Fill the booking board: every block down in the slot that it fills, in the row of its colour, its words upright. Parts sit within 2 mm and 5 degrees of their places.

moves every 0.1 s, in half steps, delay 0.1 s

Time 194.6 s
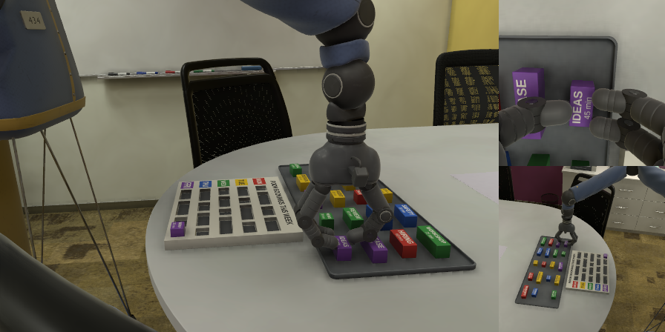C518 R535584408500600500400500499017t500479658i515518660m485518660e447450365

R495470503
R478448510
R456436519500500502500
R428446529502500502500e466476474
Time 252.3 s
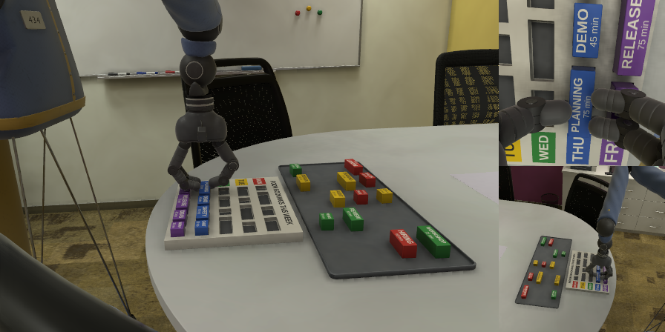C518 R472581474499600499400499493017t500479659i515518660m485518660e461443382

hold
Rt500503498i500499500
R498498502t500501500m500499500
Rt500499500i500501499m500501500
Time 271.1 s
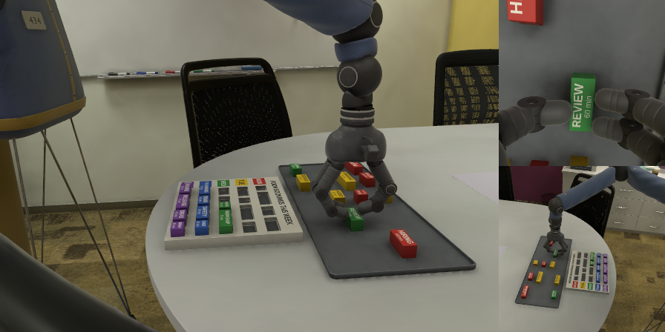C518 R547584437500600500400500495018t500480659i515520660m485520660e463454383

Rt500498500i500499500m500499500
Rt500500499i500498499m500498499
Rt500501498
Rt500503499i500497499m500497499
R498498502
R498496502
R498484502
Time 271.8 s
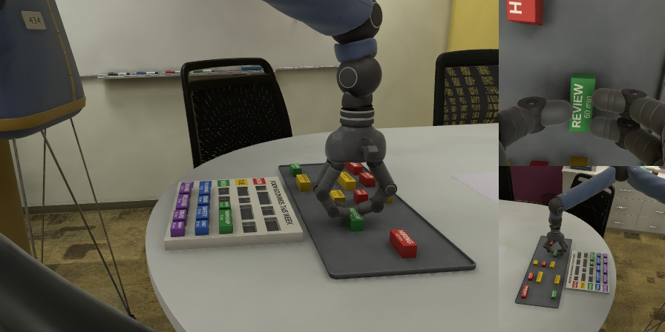C518 R547584436500600500400500495017t500479659i515518660m485518660e463454383

R495468503i500498499
R476446510e489474490
R450438520502500502500e483468483
R422452531501500504500e476476474
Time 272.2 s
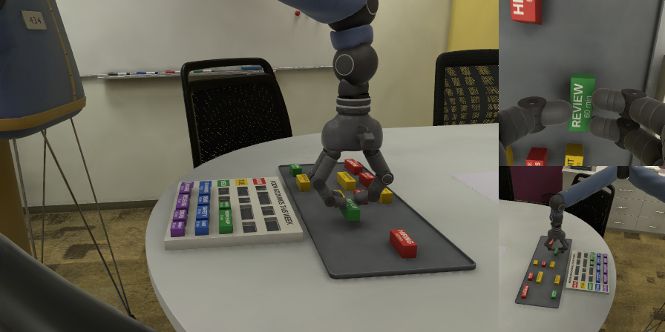C518 R544577438500600500400500495017t500479659i515518660m485518660e462451381

R402476540501500506500e478494474
R393492545501498508500e478504472
R391496545503498509500e480502476
R391498545503498509500
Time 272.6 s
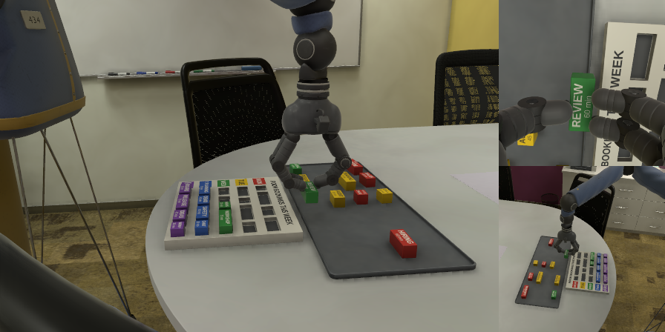C518 R521572447496600501400496494017t500479659i515518660m485518660e455447374

R391498545503500509500
R391498545503500509500
R391498545503498509500e490506488
R395500543501498508500e495504493
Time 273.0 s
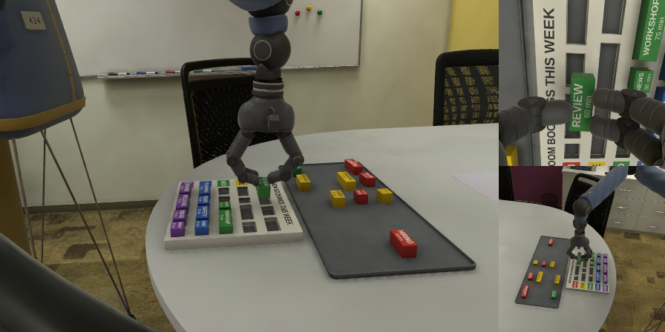C518 R499572456492600502401492493017t500479659i515518660m485518660e451448370

R406502541e497510493
R432508529501500506500e500514498
R461512518
R482510509
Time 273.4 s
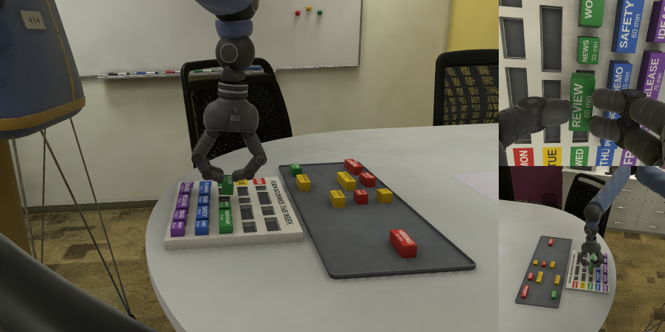C518 R485573462489599502401489493017t500479659i515518660m485518660e451449370

hold
Rt500504498
hold
hold
R500506502502500500500
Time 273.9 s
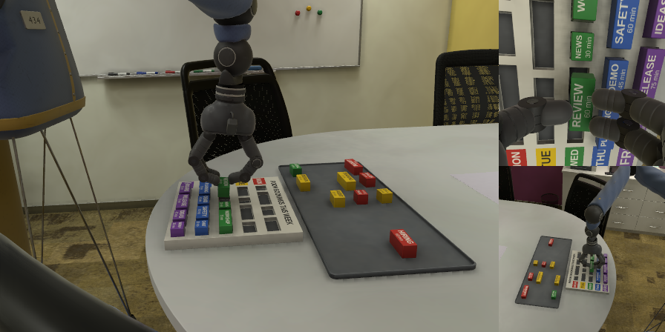C518 R484574463488599503401488493017t500479659i515519660m485518660e452450370

R500516502502500502500
R500518502
R500514502
R498508502
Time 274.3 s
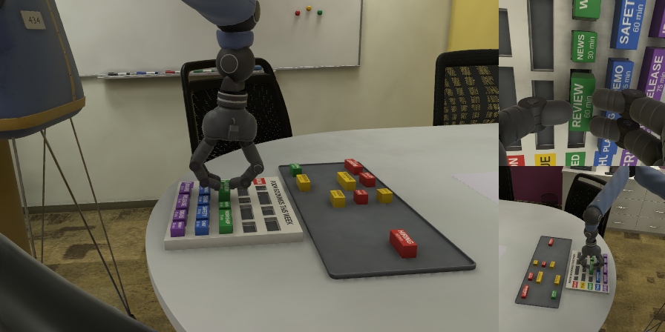C518 R484578463487599503401487493017t500479659i515519660m485518660e452452370

R498506502
R500504500
R500502500500500498500
R498502502497500493500
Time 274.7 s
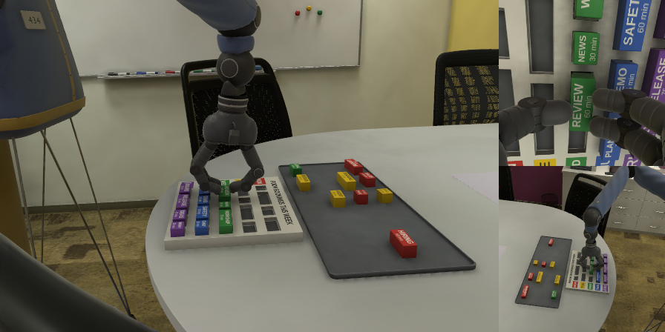C518 R484579462487599503401487493017t500479659i515519660m485518660e452453370

R495504503496498487500
R493504505494498485500
R493504503496500485500
hold
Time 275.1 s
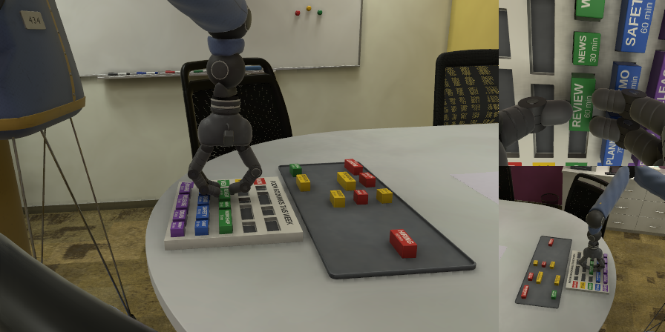C518 R484581463495600500400495492017t500480659i515519660m485518660e452453370

hold
hold
R497498504t500503498i500498499
Rt500501500i500499500m500499500
R498498502t500499500i500501500m500501500
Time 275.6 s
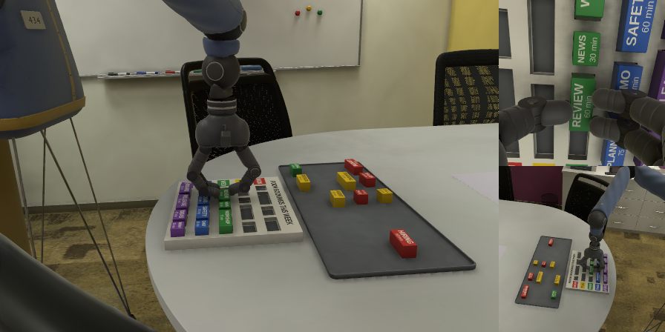C518 R483581463497600500400497492017t500480659i515519660m485519660e452454370

R498496502t500498500i500502500m500502500
R500484502t500497500i500503500m500503500
R505472509t500497500i500504500m500504500e500482502
R523468532t500497500i500504500m500504500e520478526
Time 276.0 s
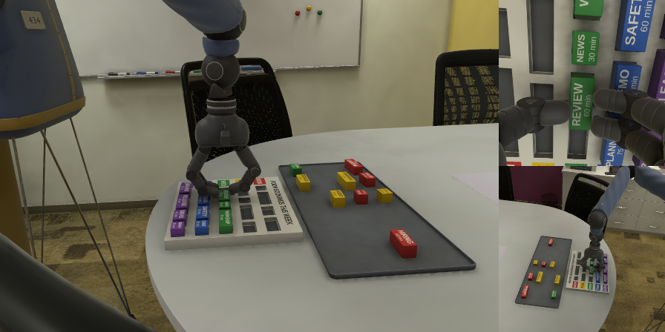C518 R484580463497600500400497492021t500477659i515521660m485521660e452452370

R545472560e545482556
R562484579498498500500
R569494587498498498500
R570498591500498498500
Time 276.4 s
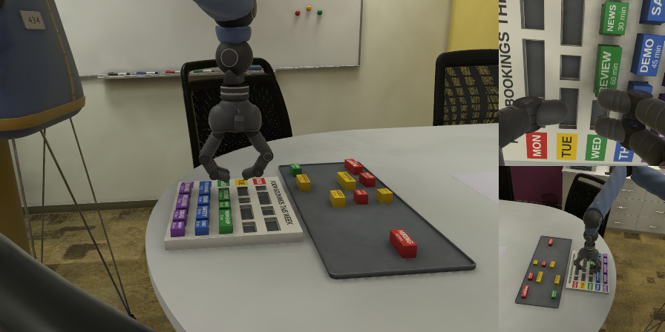C518 R492575473498600500400498492027t500475659i515524660m485524660e460449380

R570496591
R570496589500498498500e552502588
R570498589501498496500e548500589
R570498591501498496500
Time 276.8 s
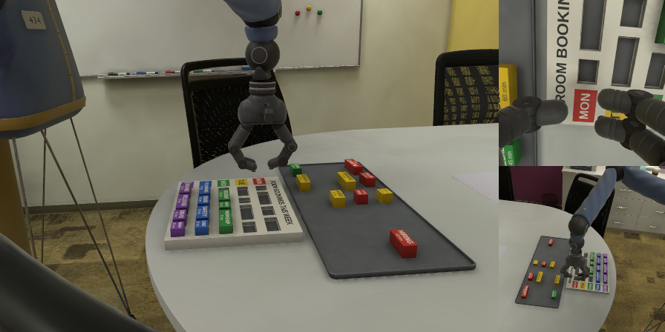C518 R507575491498600500400498491027t500475659i515524660m485524661e473450399

R568498591
R565498584501498496500
R558500575
R540508553
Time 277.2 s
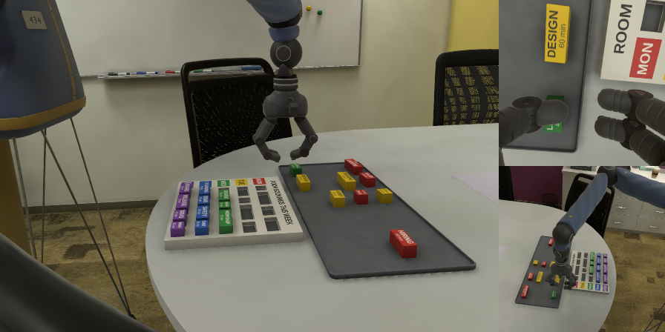C518 R524576511499600500401499489027t500475659i515524660m485524661e483451422

R521512530
R507510509
hold
R498498502
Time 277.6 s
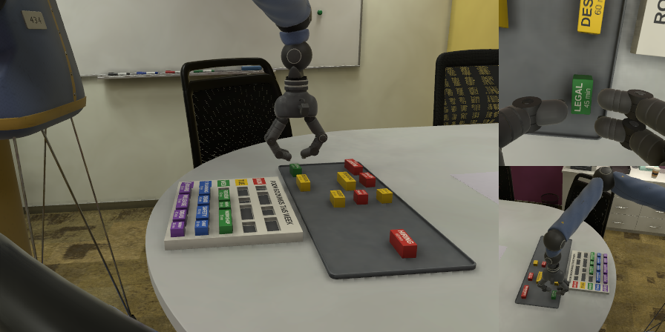C518 R529578517500600500401500489027t500475659i515524660m485524661e485453426

hold
hold
hold
R496512501
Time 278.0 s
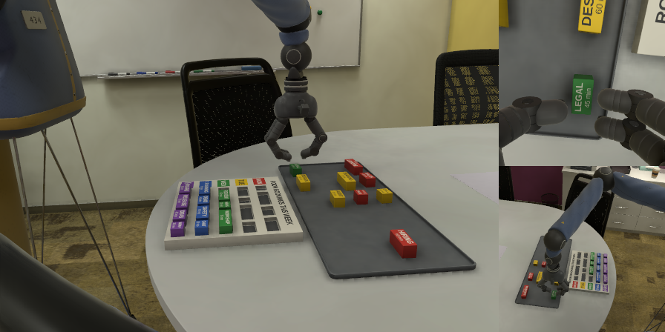C518 R529578517500600500401500489027t500475659i515524660m485524661e485453427

R496526499e503514507
R496530499e503516507
R500518502t500506500i500496500m500495500e503516507
R498510502t500507500i500495500
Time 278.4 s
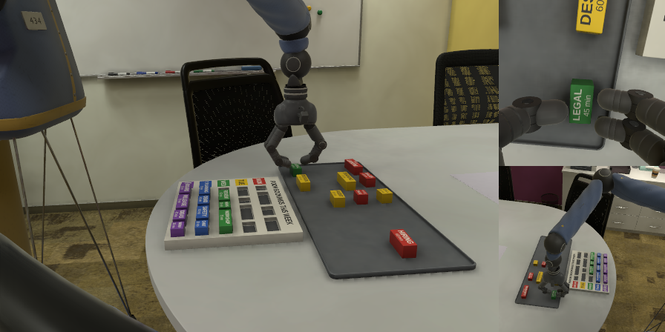C518 R529583517500600500401500489025t500476659i515523660m485523660e485456427

R498502502i500495500m500494500
Rt500498500i500495500m500494500
R498500502t500499499i500499499m500499499
Rt500502498i500499499m500498498
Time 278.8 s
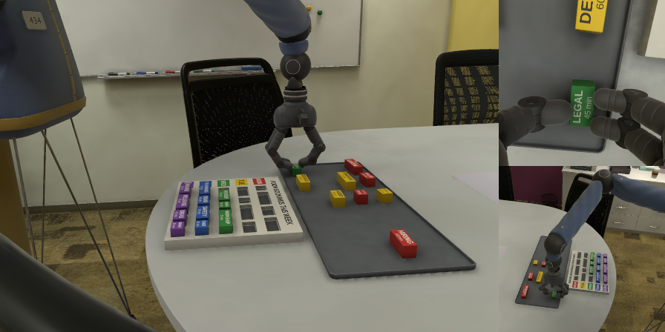C518 R528584517500600500401500489018t500478659i515519661m485519661e485456427

hold
Rt500503499i500498499m500498499
hold
R500496502
R500486502
R496472499
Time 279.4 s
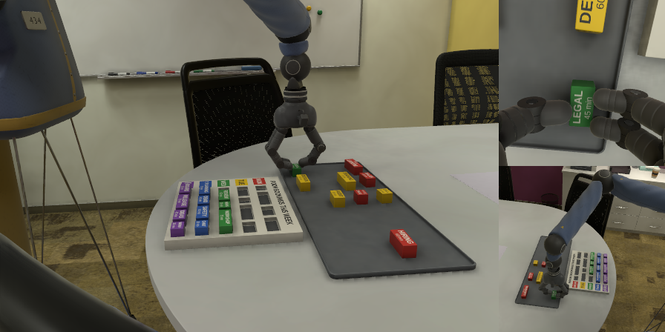C518 R528584517500600500401500489018t500479658i515519660m485519660e485456427

R485452491
R471440479500500502500m500497499
R450450459501502504500
R433470442503502507500t500503499
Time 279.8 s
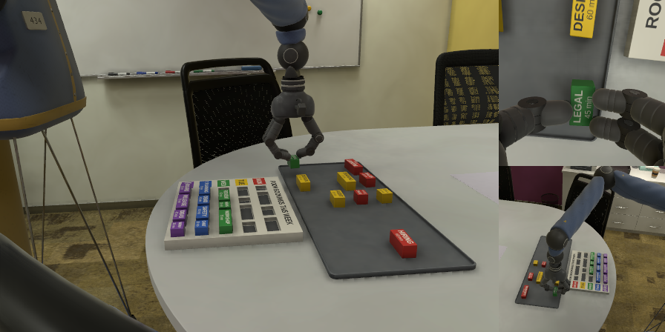C518 R526576515500600500401500489017t500480658i515519660m485519660e483451423

R422488432503502509500e467496417
R419496430501502508500e465498419
R418498433501502508500e463502421
R418498433501502508500
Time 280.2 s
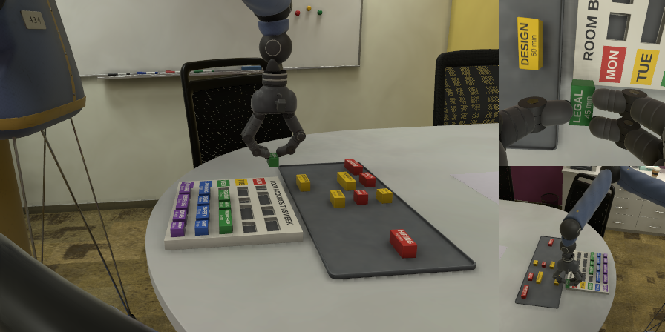C518 R508572500495600502401496491017t500480659i515519660m485519660e474449402

R418496431503502509500
R420498432
R425500437501502506500
R432502446501502506500e458504438
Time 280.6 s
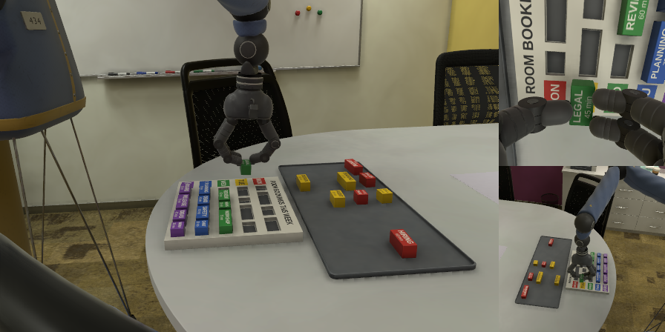C518 R491572486492600504401492492017t500480659i515519660m485519660e464450385

R454506462
R473510479499500504500
R489508494
hold
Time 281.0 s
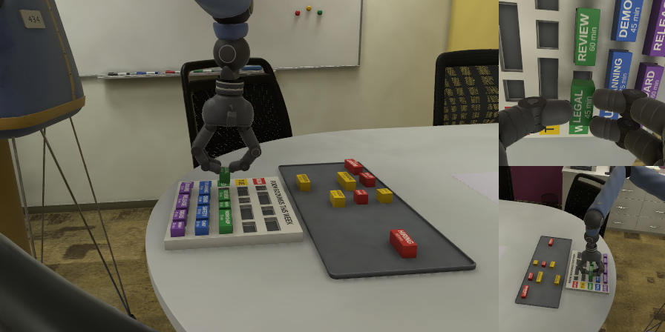C518 R483574478489599505401489493017t500480659i515519660m485519660e460451379

hold
R497508504
R497520504498500500500
R497522504
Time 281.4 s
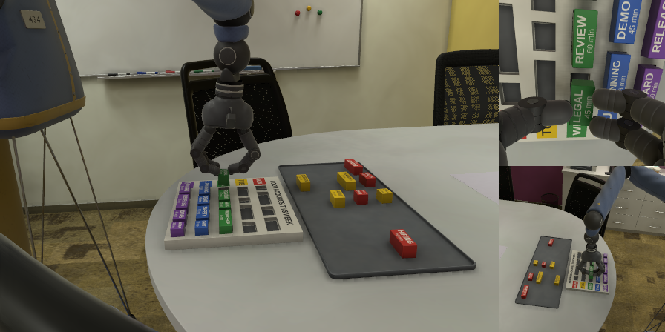C518 R483576478488599505401489493017t500480659i515519660m485519660e461453380

R498514502
R498508502
R500504502
R500504500
